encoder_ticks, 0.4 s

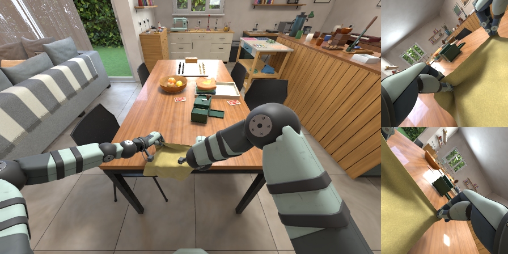R joints 122 -8 38 104 55 37 27, 576 -42 811, 41 -4 -91, 91 -7 42, 0, tips 11 35 106, 15 40 105, 3 41 106, -11 39 102. L joints 100 51 57 102 2 14 -71, 602 145 805, 31 -33 -89, -83 37 -42, 0, tips 13 -34 106, 18 -43 106, 5 -40 106, -11 -38 103. Torso joints 601. Base. Head 0 42. Camera 138 2 1340, 74 0 -67, 0 -100 0
3434,1953,2484,3231,2673,2474,2356,0,11,35,106,15,40,105,3,41,106,-11,39,102,3189,2625,2691,3206,2075,2209,1241,0,13,-34,106,18,-43,106,5,-40,106,-11,-38,103,601,0,0,2048,2049,2526

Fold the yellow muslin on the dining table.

3396,1948,2433,3151,2619,2513,2306,0,14,54,99,17,31,101,4,36,103,-11,39,102,3129,2577,2727,3103,2015,2176,1214,0,14,-56,98,17,-32,101,4,-34,103,-11,-38,103,601,0,0,2048,2048,2527
